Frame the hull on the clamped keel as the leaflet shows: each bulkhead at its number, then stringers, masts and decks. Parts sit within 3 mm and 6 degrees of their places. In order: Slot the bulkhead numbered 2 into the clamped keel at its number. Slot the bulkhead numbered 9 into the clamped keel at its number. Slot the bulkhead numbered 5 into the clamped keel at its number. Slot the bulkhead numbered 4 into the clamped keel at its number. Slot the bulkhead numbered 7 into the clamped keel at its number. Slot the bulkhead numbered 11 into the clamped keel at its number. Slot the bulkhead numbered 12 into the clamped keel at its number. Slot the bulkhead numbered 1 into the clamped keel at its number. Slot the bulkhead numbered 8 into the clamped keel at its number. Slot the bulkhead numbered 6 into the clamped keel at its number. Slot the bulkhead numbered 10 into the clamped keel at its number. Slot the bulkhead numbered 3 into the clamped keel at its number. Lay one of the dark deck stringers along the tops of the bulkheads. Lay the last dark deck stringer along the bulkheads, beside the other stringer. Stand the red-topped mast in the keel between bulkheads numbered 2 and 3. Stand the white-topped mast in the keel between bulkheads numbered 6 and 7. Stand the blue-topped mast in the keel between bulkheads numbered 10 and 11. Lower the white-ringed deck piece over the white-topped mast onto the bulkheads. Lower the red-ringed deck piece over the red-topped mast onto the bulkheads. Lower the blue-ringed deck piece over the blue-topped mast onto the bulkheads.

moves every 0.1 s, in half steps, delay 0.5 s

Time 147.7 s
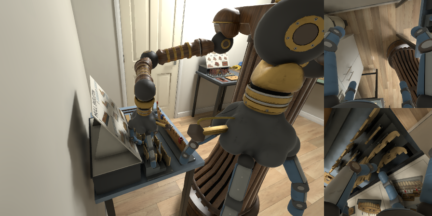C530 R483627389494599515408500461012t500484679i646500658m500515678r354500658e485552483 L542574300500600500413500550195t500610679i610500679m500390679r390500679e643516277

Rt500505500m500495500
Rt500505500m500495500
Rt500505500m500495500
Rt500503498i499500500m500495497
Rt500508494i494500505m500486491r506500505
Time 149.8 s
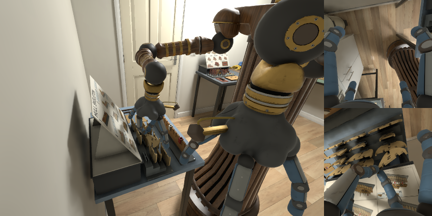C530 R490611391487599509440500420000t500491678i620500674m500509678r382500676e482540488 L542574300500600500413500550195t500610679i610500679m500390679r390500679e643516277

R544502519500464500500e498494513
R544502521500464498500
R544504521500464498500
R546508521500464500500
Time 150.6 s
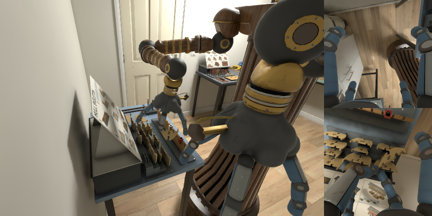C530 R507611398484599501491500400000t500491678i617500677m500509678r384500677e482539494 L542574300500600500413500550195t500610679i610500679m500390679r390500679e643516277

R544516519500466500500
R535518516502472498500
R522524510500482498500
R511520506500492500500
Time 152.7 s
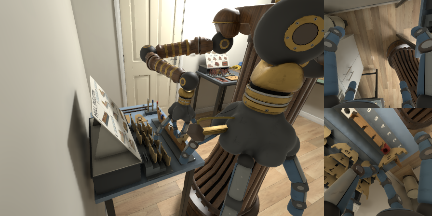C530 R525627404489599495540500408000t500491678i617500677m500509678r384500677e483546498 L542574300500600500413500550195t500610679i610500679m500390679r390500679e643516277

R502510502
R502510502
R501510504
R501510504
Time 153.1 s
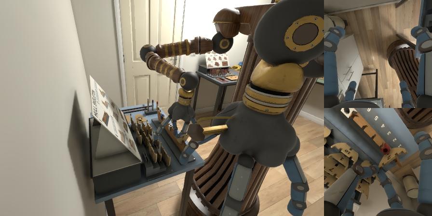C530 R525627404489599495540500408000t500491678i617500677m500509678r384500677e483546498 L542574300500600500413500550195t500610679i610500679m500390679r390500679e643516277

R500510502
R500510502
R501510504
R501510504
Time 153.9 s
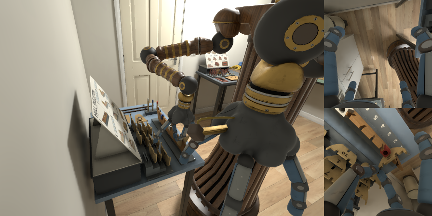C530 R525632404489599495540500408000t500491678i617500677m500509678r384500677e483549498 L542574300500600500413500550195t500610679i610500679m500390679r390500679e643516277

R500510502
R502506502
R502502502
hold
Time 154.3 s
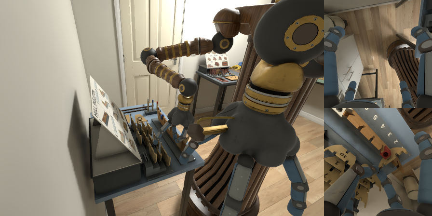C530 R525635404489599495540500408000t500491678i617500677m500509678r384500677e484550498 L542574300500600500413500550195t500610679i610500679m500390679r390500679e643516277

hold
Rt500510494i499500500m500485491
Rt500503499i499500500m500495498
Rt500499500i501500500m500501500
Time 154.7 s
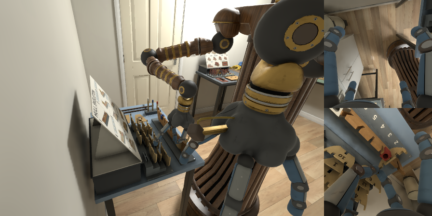C530 R525636404489599495540500408000t500491678i617500677m500509678r384500677e484551498 L542574300500600500413500550195t500610679i610500679m500390679r390500679e643516277

R501500504t500499500i501500500m500501500
Rt500498499m500502499
Rt500498499m500502499
Rt500496499m500503499
Rt500497500m500503500
Ri514500492r486500493
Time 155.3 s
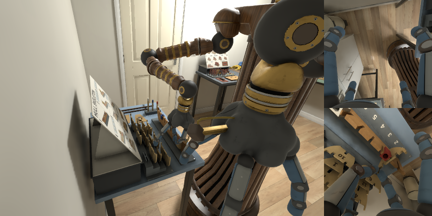C530 R525636404489599495540500408003t500489679i617500677m500511679r384500677e484551498 L542574300500600500413500550195t500610679i610500679m500390679r390500679e643516277

Rt500499501i517500490m500502501r483500491
R500494502i517500490r483500490
R498476502500502500500i515500490r484500489
R496462503500508500500i512500491r486500490e495478497
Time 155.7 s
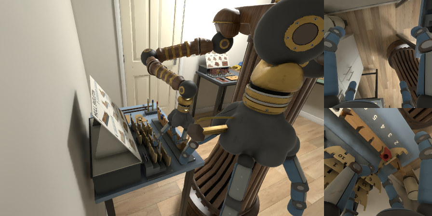C530 R525637404489599495540500408009t500485678i617500677m500514678r384500677e484552498 L542574300500600500413500550195t500610679i610500679m500390679r390500679e643516277

R487466506500520500500i510500492r489500492
R479478508500530502500
R475488508502536502500r498500498
R475492508502536500500
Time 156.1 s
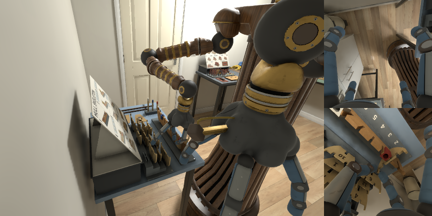C530 R525634404489599495540500408011t500484679i636500666m500515679r365500666e484551498 L542574300500600500413500550195t500610679i610500679m500390679r390500679e643516277

R475492508500536500500
R475492508500536502500r497500497e501502504
R475492508500536502500e500500502
R473492511500536502500e501504506
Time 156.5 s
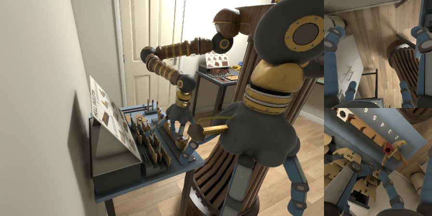C530 R521629405488599498520500402011t500484679i645500658m500515679r356500659e483549499 L542574300500600500413500550195t500610679i610500679m500390679r390500679e643516277

R471492511500536502500e501506508
R467490510500536502500e501504508
R465490510500536502500e501504508
R464490512500536502500e501504508
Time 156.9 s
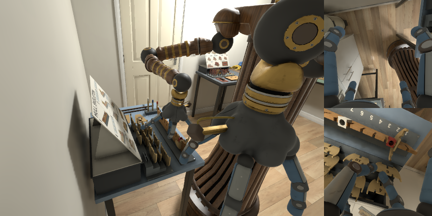C530 R515628406488599502492501400011t500484679i645500658m500515679r356500660e483550501 L542574300500600500413500550195t500610679i610500679m500390679r390500679e643516277

R462490513500536502500e500500510
R458488513500536500500
R454488514500536500500
R450488515500536502500
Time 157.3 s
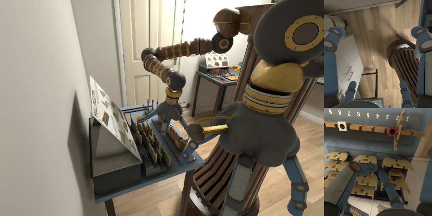C530 R508626408488599506465501406011t500484679i645500658m500515679r356500660e484551503 L542574300500600500413500550195t500610679i610500679m500390679r390500679e643516277

R450486517500536502500
R446484517500536502500
R438484519500536502500
R434484519500536502500e498486511
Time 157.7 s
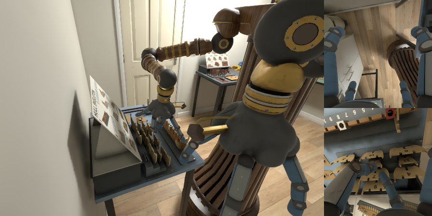C530 R498624411490599509440501420011t500484679i645500658m500515679r356500660e484551507 L542574300500600500413500550195t500610679i610500679m500390679r390500679e643516277

R428480520500536502500
R430484520500532502500
R452504514500520502500
R475518508500510502500
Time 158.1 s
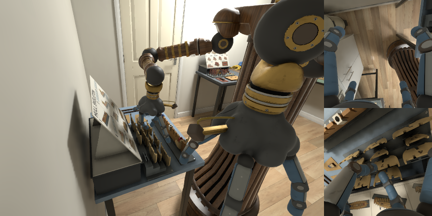C530 R486621414492599512420501440011t500484679i645500658m500515679r356500660e484551510 L542574300500600500413500550195t500610679i610500679m500390679r390500679e643516277

R493514505
hold
hold
hold
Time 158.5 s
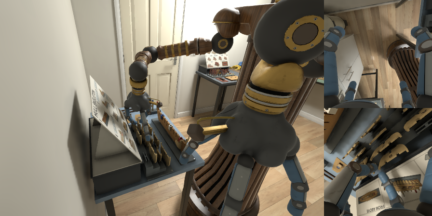C530 R472619418495599514409501459011t500484679i645500658m500515679r356500660e484550512 L542574300500600500413500550195t500610679i610500679m500390679r390500679e643516277

R502508502
R502518502
R502522502500498500500
R500518502
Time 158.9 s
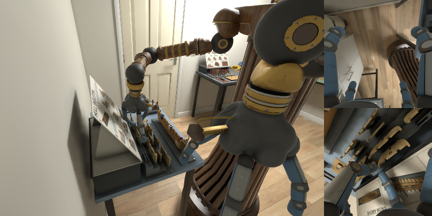C530 R471621418494599514408500461011t500484679i645500658m500515679r356500660e484551512 L542574300500600500413500550195t500610679i610500679m500390679r390500679e643516277

R503510504
R503502504
hold
hold
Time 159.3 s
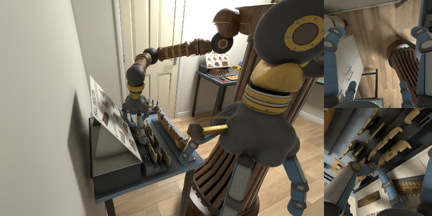C530 R471624418494599515408500460011t500484679i645500658m500515679r356500660e485552512 L542574300500600500413500550195t500610679i610500679m500390679r390500679e643516277

Rt500505500m500495500r498500498
hold
Rt500505500m500495500
Rt500505500m500495500r497500497
Rt500501499m500498499
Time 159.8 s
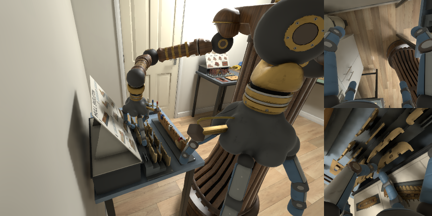C530 R471625418494599515408500460011t500484679i645500658m500515679r356500660e485553512 L542574300500600500413500550195t500610679i610500679m500390679r390500679e643516277

Rt500506496i497500502m500490494r498500498
Rt500511492i493500506m500482487r502500502
Rt500515490i492500506m500478485r506500505
R501488504t500514491i492500506m500480486r508500506
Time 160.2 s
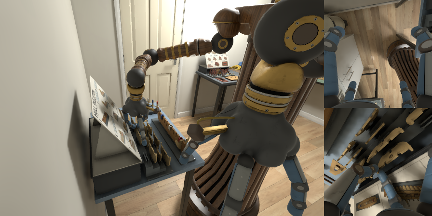C530 R471625418494599515408500460002t500489679i645500658m500512680r358500661e485553512 L542574300500600500413500550195t500610679i610500679m500390679r390500679e643516277

R503468504500498500500i492500506m500480487r508500506e495482495
R505450507500490500500i492500505r506500505e492466503
R510438512500478500500i492500505r506500504
R516440520500468500500i492500505r504500503
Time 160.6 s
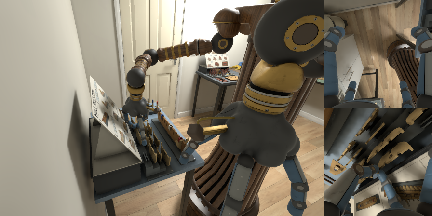C530 R471625418494599515408500460000t500491678i640500663m500509678r360500663e485553512 L542574300500600500413500550195t500610679i610500679m500390679r390500679e643516277

R521454527500464500500i492500505r502500501e497462531
R526470536500464498500i491500505e497444533
R531482541500464498500i491500504e501448542
R534490543500464500500
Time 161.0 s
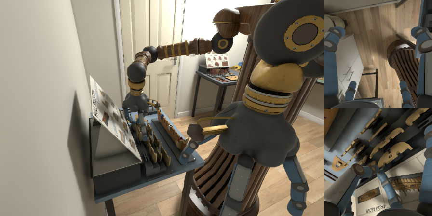C530 R472616419493599514412500452000t500491678i630500669m500509678r369500670e484547514 L542574300500600500413500550195t500610679i610500679m500390679r390500679e643516277

R536496545500464500500i495500502
R536498545500466498500
R534500545502464498500
R531502541502464498500
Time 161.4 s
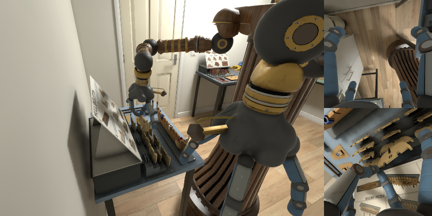C530 R477609426489599511429500430000t500491678i620500675m500509678r375500674e484537523 L542574300500600500413500550195t500610679i610500679m500390679r390500679e643516277

R531504537500464498500e513490542
R528506536500464500500e515494538
R526506534500464500500e515496540
R526510532500466498500
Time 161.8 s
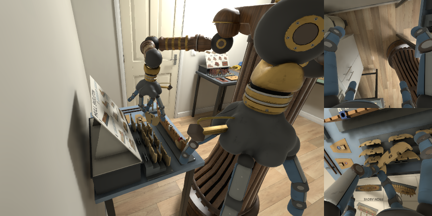C530 R485608435486599508451500413000t500491678i616500677m500509678r376500674e487535534 L542574301500600500413500550195t500610679i610500679m500390679r390500679e643516277

R523510530500466498500
R523508529500464498500
R523510529500464500500
R521512527500464500500
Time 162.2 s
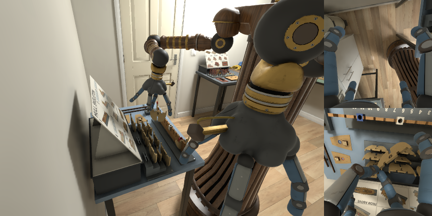C530 R491610442485599503477500403000t500491678i616500677m500509678r376500674e490534543 L542574300500600500413500550195t500610679i610500679m500390679r390500679e643516277

R521510527500464500500
R521510527500466500500e518490531
R519510525500468500500
R516514520500472498500
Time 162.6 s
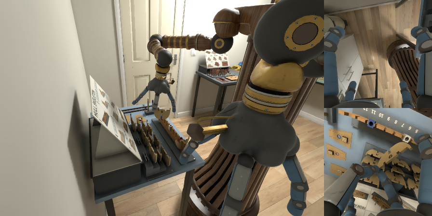C530 R496612448485599499505500400000t500491678i616500677m500509678r376500674e494534552 L542574301500600500413500550195t500610679i610500679m500390679r390500679e643516277

R513520514500482498500
R507518507500492500500
R503508504
R502500502500500500500
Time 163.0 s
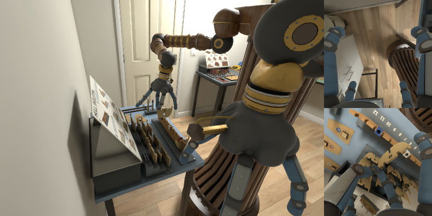C530 R500615453485599495531500405000t500491678i616500677m500509678r376500674e498532559 L542574301500600500413500550195t500610679i610500679m500390679r390500679e643516277

hold
hold
R500500502501498496500
R498502502503498491500
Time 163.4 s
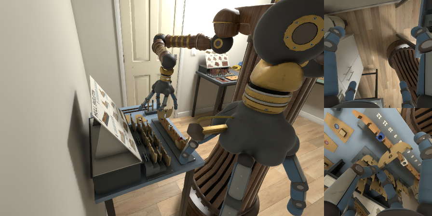C530 R501618455486599494539500408000t500491678i615500677m500509678r376500674e500534562 L542574301500600500413500550195t500610679i610500679m500390679r390500679e643516277

R498508500503500493500
R500514500503500495500
R502522502
R503526504
R503528504
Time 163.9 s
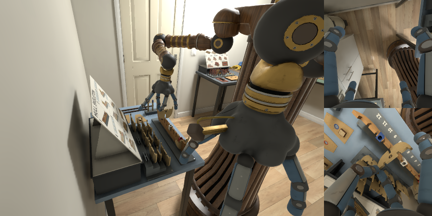C530 R502618455488599495540500408000t500491678i615500677m500509678r376500674e500534561 L542574301500600500413500550195t500610679i610500679m500390679r390500679e643516277

R502524502
R502514502
hold
hold
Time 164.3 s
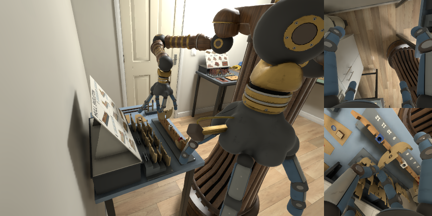C530 R501622455492600497540500408000t500491678i615500677m500509678r376500674e499536560 L542574301500600500413500550195t500610679i610500679m500390679r390500679e643516277

hold
R500500502
hold
R502504502
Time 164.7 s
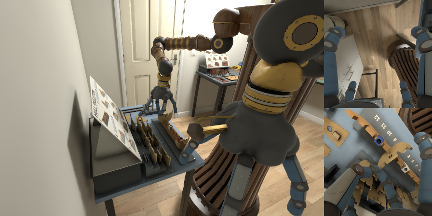C530 R502627455491600496540500408000t500491678i615500677m500509678r376500674e499539560 L542574301500600500413500550195t500610679i610500679m500390679r390500679e643516277

R502508500
R500510500498500498500
R500510502
R501510504
R502512502
R502498502
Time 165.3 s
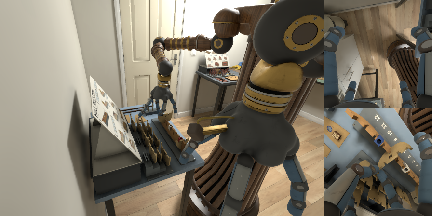C530 R502627455491600496540500408000t500491678i615500677m500509678r376500674e499539560 L542574301500600500413500550195t500610679i610500679m500390679r390500679e643516277

hold
hold
hold
hold
